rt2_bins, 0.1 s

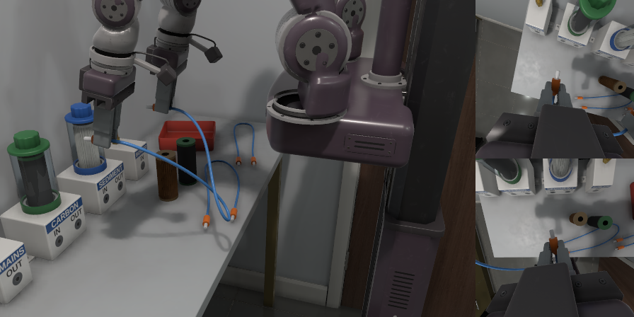R 370 91 1080, 20 4 -98, 16 -99 -1, 14. L 388 280 1083, 21 3 -98, 12 -99 -1, 14. Base. Camera -32 875 1382, 26 -86 -44, -96 -30 0

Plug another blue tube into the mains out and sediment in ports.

0 129 127 131 127 128 120 255 127 128 130 127 128 122 255 128 128 128
